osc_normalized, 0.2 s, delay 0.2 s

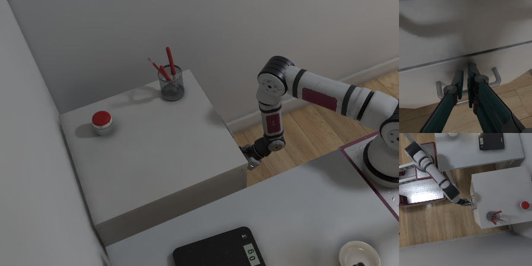R 725 -399 372, 71 -19 -68, -26 -96 0, 7. Camera 1142 553 1902, -20 -60 -77, -91 40 -7

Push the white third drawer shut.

[0.029, 0.001, 0.001, 0.000, 0.000, 0.000, 0.86]
